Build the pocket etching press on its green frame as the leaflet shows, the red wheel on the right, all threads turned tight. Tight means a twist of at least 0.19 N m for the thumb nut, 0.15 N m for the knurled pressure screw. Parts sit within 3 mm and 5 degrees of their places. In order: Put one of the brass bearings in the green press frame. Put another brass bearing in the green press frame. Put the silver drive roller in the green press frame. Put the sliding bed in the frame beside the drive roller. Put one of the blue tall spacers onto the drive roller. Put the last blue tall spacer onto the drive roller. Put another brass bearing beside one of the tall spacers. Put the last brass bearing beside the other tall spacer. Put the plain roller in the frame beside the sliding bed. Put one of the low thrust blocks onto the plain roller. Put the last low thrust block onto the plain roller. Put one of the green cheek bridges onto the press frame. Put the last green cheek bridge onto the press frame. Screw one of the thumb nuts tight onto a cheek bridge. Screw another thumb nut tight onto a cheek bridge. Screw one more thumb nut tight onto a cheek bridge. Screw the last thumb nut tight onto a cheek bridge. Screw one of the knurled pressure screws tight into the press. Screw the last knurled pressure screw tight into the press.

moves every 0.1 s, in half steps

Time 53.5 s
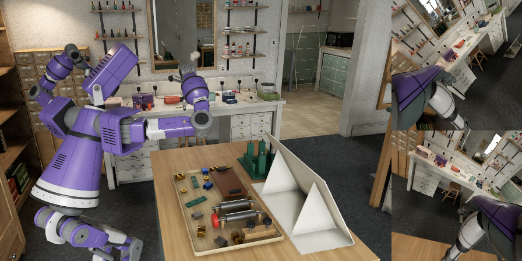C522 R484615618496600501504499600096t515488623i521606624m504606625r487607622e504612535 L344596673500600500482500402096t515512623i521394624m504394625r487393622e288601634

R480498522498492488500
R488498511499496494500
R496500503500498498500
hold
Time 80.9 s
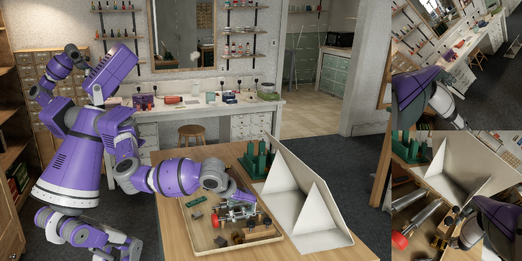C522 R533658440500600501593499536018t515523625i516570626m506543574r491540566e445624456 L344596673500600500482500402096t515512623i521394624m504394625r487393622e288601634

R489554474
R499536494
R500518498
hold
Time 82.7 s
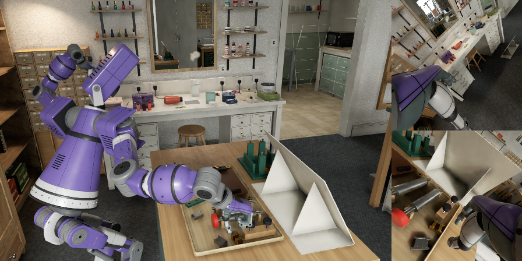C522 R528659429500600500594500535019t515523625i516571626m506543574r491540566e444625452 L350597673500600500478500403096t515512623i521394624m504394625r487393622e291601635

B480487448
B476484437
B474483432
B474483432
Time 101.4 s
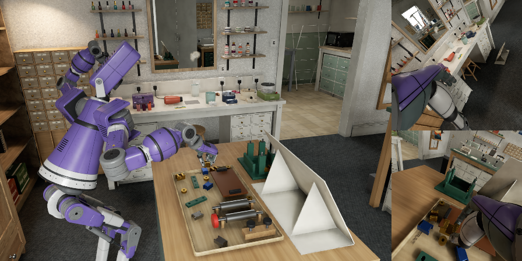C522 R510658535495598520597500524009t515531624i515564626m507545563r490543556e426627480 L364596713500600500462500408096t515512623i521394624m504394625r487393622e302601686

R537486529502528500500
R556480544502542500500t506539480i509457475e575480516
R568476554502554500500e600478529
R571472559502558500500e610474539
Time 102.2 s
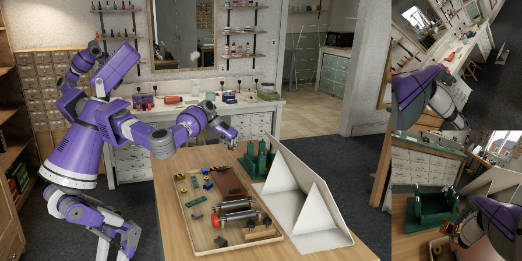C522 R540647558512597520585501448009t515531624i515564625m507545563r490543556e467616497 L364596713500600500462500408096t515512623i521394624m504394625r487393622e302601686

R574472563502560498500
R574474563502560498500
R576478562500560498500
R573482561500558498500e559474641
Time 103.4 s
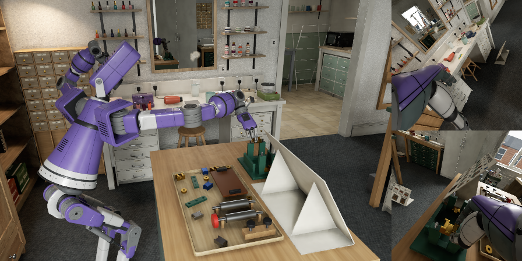C522 R570650582526596506521500402009t515531624i515564625m507545563r490543556e493609557 L364596713500600500462500408096t515512623i521394624m504394625r487393622e302601686

hold
Rm499496503r500497504
Rm499499507r500499508
Rm499501509r500499508
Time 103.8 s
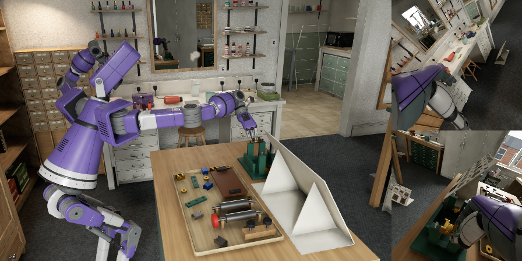C522 R570650582526596506521500402007t515531624i515564625m506543568r490541561e493609557 L364596713500600500462500408096t515512623i521394624m504394625r487393622e302601686

Rm499501510r499500509
Rm499502510r498501509
Rm500503510r499502509
Rm500504510r500503510
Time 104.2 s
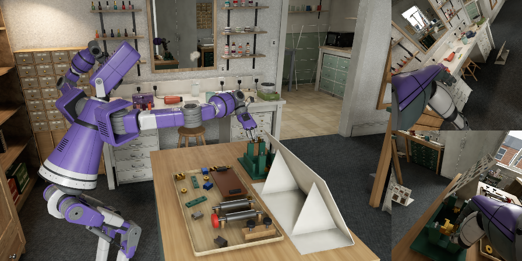C522 R570650582526596506521500402009t515531624i515564626m506546581r488542573e493609557 L364596713500600500462500408096t515512623i521394624m504394625r487393622e302601686

Rm500505510r500504510
Rm499506510r500505510
Rm499507510r500506509
Rm500508509r500507509
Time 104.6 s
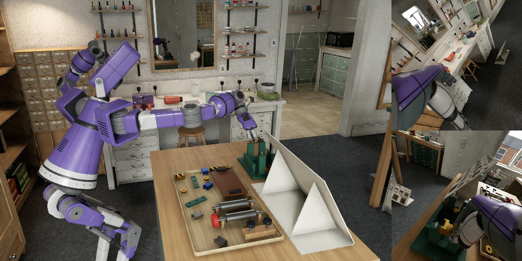C522 R570650582526596506521500402012t515531624i516564626m505552594r489549586e493609557 L364596713500600500462500408096t515512623i521394624m504394625r487393622e302601686

hold
Rm500496503r500496503
Ri509457475m500495503r500495502
Rm500509508r500508508
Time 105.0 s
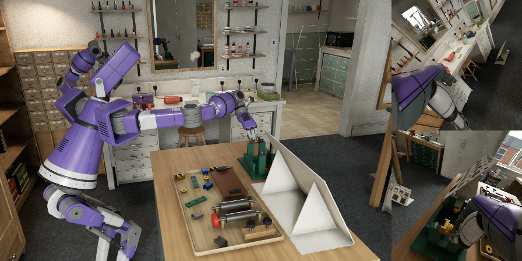C522 R570650582526596506521500402012t515531624i515564625m505552600r488547592e493609557 L364596713500600500462500408096t515512623i521394624m504394625r487393622e302601686

Rm500511509r500510509
Rm500512508r500510508
Rm500513507r499512507
Rm500514506r499512507
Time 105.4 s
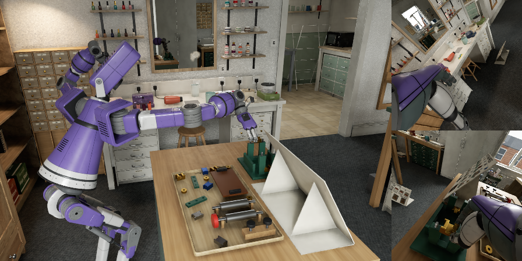C522 R570650582526596506521500402021t515531624i515564626m504570612r488564604e493609557 L364596713500600500462500408096t515512623i521394624m504394625r487393622e302601686

Rm500512505r500511506
Rm500508504r500507505
Rm500505504r500505504
hold
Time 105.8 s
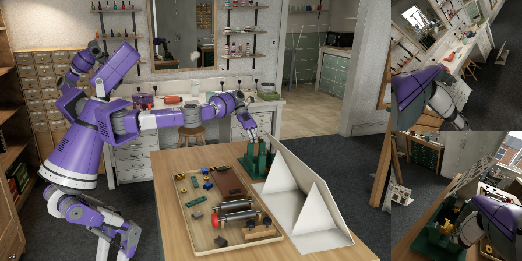C522 R570650582526596506521500402026t515531624i515564626m504580617r488573610e493609557 L364596713500600500462500408096t515512623i521394624m504394625r487393622e302601686

hold
hold
R500500502498500500500
R500502502
R498506502
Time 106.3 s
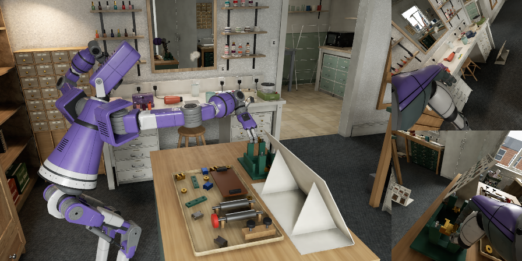C522 R570650582525597505521500402027t515531624i515564626m504582618r488574611e493609558 L364596713500600500462500408096t515512623i521394624m504394625r487393622e302601686

R500508498
R500510498
R500510500
R500512500
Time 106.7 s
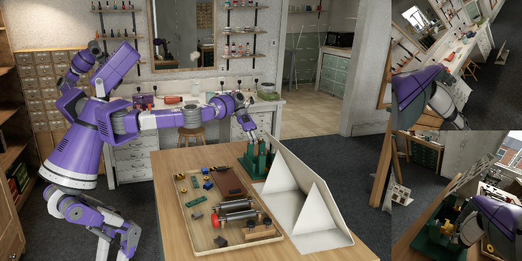C522 R570653582526597505521500402027t515531624i515564626m504582618r488574611e493610558 L364596713500600500462500408096t515512623i521394624m504394625r487393622e302601686

R500510500
R500510500
R500510500
R500510500
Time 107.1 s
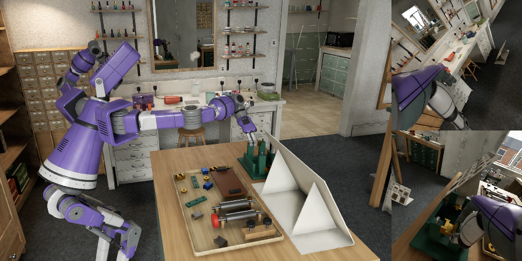C522 R570655582525597505521500402027t515531624i515564626m504582618r488574611e493611558 L364596713500600500462500408096t515512623i521394624m504394625r487393622e302601686

R500510500
R500510498
R500510498
R500510500
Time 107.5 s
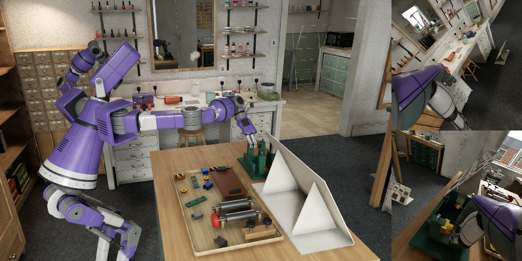C522 R570657582526597505521500402027t515531624i515564625m504582618r488574611e493612557 L364596713500600500462500408096t515512623i521394624m504394625r487393622e302601686

R500510500
R500510500
R500510498
R500510498
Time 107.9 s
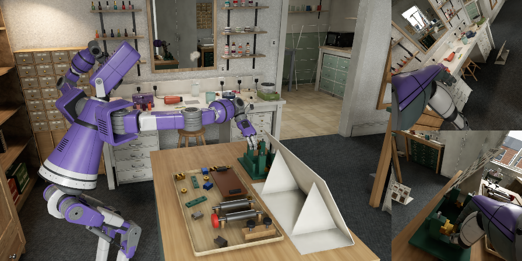C522 R570660582526597505521500402027t515531624i515564625m504582618r488574611e493614557 L364596713500600500462500408096t515512623i521394624m504394625r487393622e302601686

R500510500
R502510500
R502510500
R500510498
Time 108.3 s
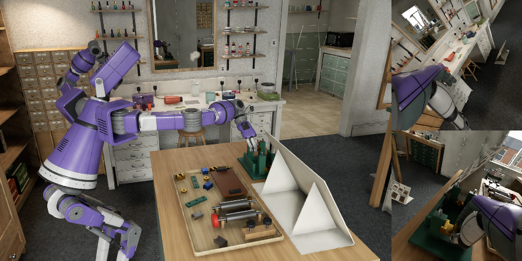C522 R570662582525597505521500402027t515531624i515564625m504582618r488574611e493615558 L364596713500600500462500408096t515512623i521394624m504394625r487393622e302601686

R500512498
R500512500
R500510500
R500510498
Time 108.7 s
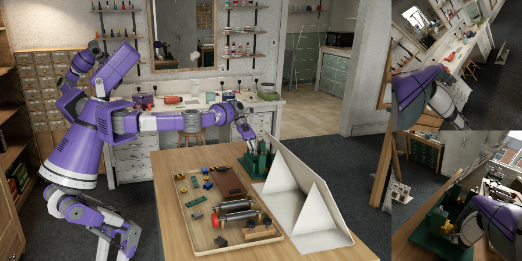C522 R570664582525597505521500402027t515531624i515564625m504582618r488574611e493616558 L364596713500600500462500408096t515512623i521394624m504394625r487393622e302601686

R500510498
R502510500
R502510500
R500510498
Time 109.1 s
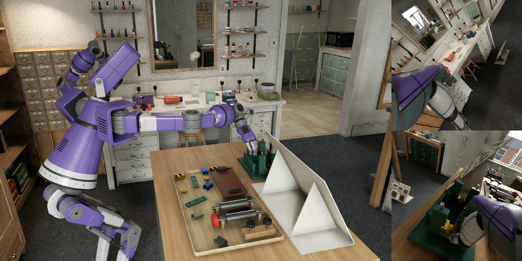C522 R570667582525597505521500402027t515531624i515564625m504582618r488574611e493617558 L364596713500600500462500408096t515512623i521394624m504394625r487393622e302601686

R500510498
R500512500
R500510500
R502510498
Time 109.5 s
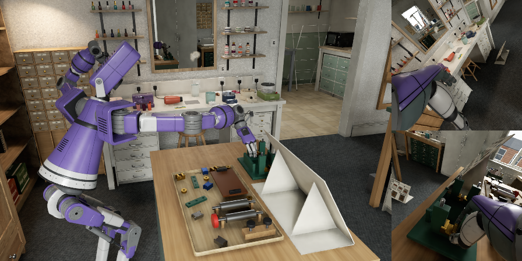C522 R570669582525597505521500402027t515531624i515564625m504582618r488574611e493618558 L364596713500600500462500408096t515512623i521394624m504394625r487393622e302601686

R502510498
R500510500
R500508500
hold
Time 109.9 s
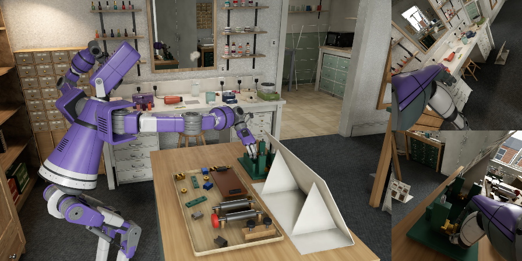C522 R570671582525597505521500402027t515531624i515564625m504582618r488574611e493619558 L364596713500600500462500408096t515512623i521394624m504394625r487393622e302601686

hold
Rt501519493i505473489m500505503r500504504
Rt495482499i499510500
Rt496483498i499508499m500505503r500505503
R500500500m500505503r500505503
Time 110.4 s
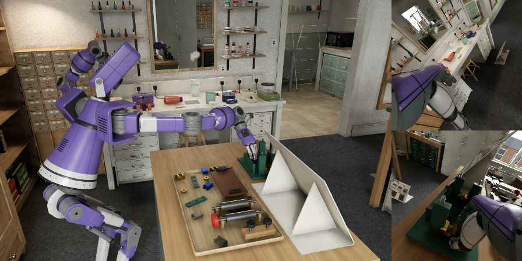C522 R570671582525597505521500402043t512520623i515568625m504587622r488579615e493619558 L364596713500600500462500408096t515512623i521394624m504394625r487393622e302601686

R500502500t498492500i501508500m500505503r500505503
Rt500502501i504504501m500505503r500505503
Rt500506502i505501501r500505502
Ri504499500r500505502
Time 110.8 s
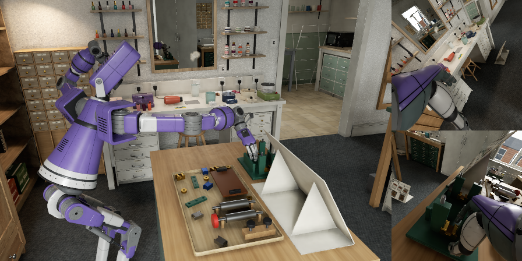C522 R570671582525597505521500402053t511516624i518575625m504593625r488586619e493619558 L364596713500600500462500408096t515512623i521394624m504394625r487393622e302601686

Rt500504500r500505502
Rt500502500i501500500r500505502
Ri501500500r500505501
hold
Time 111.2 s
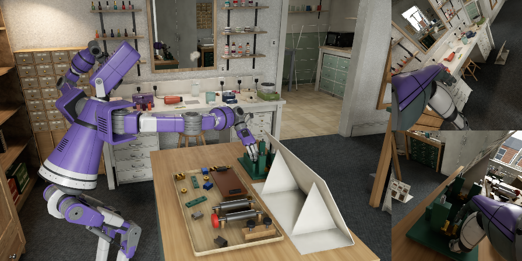C522 R570671582525597505521500402049t511520624i521574625m504594626r488593621e493619558 L364596713500600500462500408096t515512623i521394624m504394625r487393622e302601686

R500498500
R500482500
R500462500
R500440500
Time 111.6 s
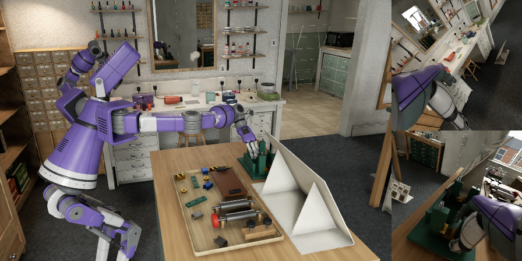C522 R570666582525597505521500402049t511520624i521574625m504594626r488594621e493617558 L364596713500600500462500408096t515512623i521394624m504394625r487393622e302601686

R500426500e502462500
R500424502
R500430502
R500444500
